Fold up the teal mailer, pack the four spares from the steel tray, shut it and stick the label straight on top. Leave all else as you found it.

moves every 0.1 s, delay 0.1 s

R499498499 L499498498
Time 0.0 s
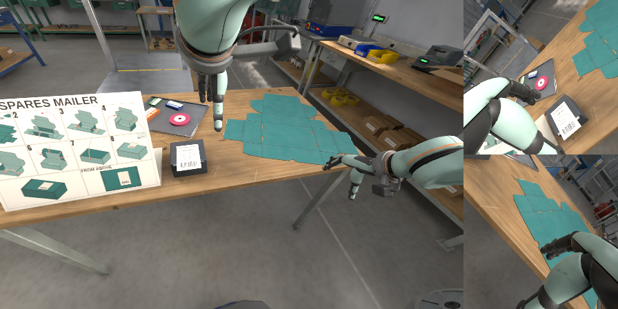C547 R576594316500600500473500596081t513490603i518589604m503590605e605498246 L492545317500600500527500404080t513510603i518411604m503411605e433490257 E484535

R500495498e501499501 L499495498
R500489498501500500500e504494499 L500488497501500500500e502492498
R500481497e506487499 L500481496e503484496
R500475497e504480500 L500475496e504479495
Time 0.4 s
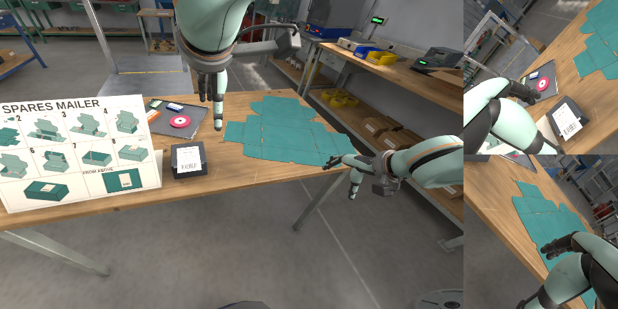C546 R576594317500600501473499596081t513490603i518589604m503590605e605498247 L491544319500600500527500404080t513510603i518411604m503411605e433490257 E484535

R499470498e499475500 L499471497e505478494
R499475499e502479501 L499476499e504481496
R499480500e507485502 L498481500e503483498
R499482500e509487502 L499482501e503483498
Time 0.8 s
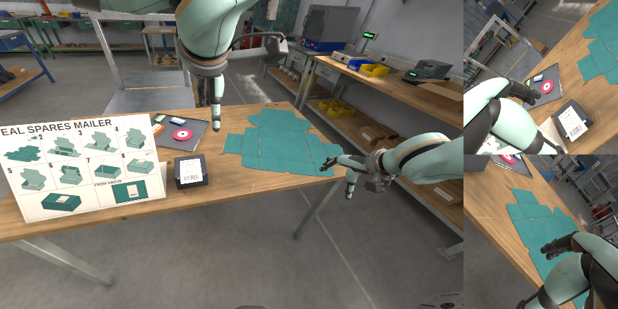C543 R574594324500600501473499596081t513490603i518589604m503590605e604500254 L489545325500600500527500404080t513510603i518411604m503411605e433492261 E484535

R500479499e507485501 L499480500e504482497
R500479499e507485500 L499480499e503481497
R499480498e508487502 L499481499e503483498
R499484499e512492503 L499485499e503484500
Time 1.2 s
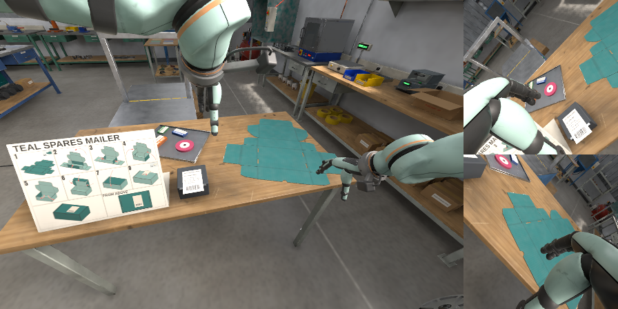C541 R572596329500600500473500596081t513490603i518589604m503590605e606503258 L488547330500600500527500404080t513510603i518411604m503411605e433494264 E484535

R499491500e514499505 L498492500e502489502
R499498500499500500500e508503504 L499498500499500500500
Re501502501 L499500500
hold
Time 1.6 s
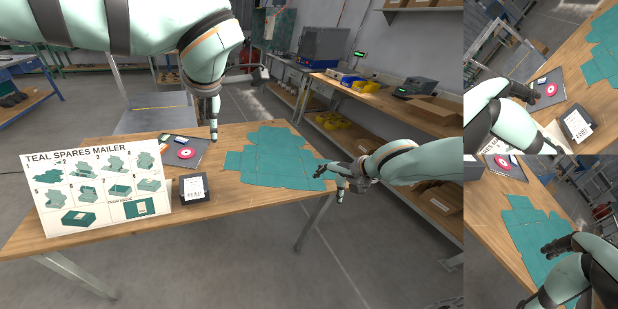C540 R571600331500600499473501596081t513490603i518589604m503590605e609508261 L487550333500600499527499404080t513510603i518411604m503411605e432496267 E484535

hold
hold
R500497497 B502498498
B507491493
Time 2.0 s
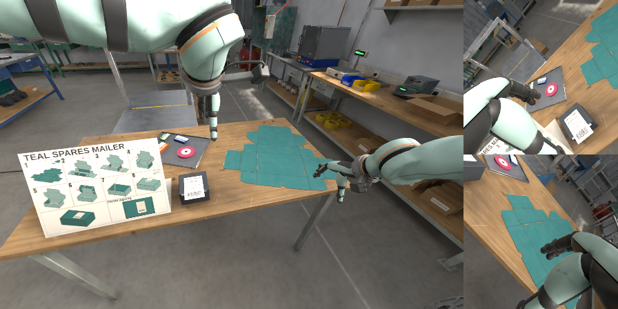C540 R572599331500600500473500596081t513490603i518589604m503590605e609507261 L487550332500600500527500404080t513510603i518411604m503411605e433496267 E484535

B514483485
R503501503500500500500 L503501504500500500500 B521475478
B527467472
B532460467
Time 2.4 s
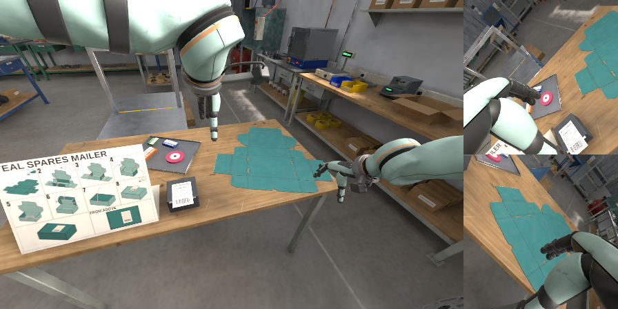C540 R572599331500600500473500596081t513490603i518589604m503590605e610508262 L487550333501600500527500404080t513510603i518411604m503411605e433496268 E484535

R502500502 B536455463
B539452460
B540450458
B540449457
